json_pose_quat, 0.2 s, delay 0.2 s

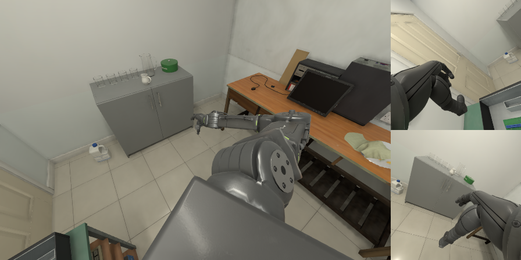R 389 -590 193, 33 0 -95, 73 -63 26, 81, tips 13 -11 103, 20 89 104, 5 90 105, -9 33 56, -18 33 50. L 531 300 378, 41 8 -91, -90 15 -40, 28, tips 13 -11 91, 13 -67 92, 5 -36 62, -8 -34 55, -18 -33 50. Base. Head -60 46. Camera 92 -71 772, 35 -61 -72, -87 -50 0
{"right": {"position": [0.389, -0.590, 0.193], "rotation": [0.073, 0.890, 0.425, 0.148], "gripper": 0.081, "thumb": [0.013, -0.011, 0.103], "index": [0.020, 0.089, 0.104], "middle": [0.005, 0.090, 0.105], "ring": [-0.009, 0.033, 0.056], "little": [-0.018, 0.033, 0.050]}, "left": {"position": [0.531, 0.300, 0.378], "rotation": [0.187, -0.643, 0.735, -0.109], "gripper": 0.028, "thumb": [0.013, -0.011, 0.091], "index": [0.013, -0.067, 0.092], "middle": [0.005, -0.036, 0.062], "ring": [-0.008, -0.034, 0.055], "little": [-0.018, -0.033, 0.050]}, "base": [0.000, 0.000, 0.000], "head": [-1.051, 0.799]}

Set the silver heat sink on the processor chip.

{"right": {"thumb": [0.013, -0.010, 0.103], "little": [-0.018, 0.033, 0.051]}, "left": {"position": [0.531, 0.299, 0.378], "gripper": 0.029}, "base": [0.002, -0.026, 0.249], "head": [-1.049, 0.799]}
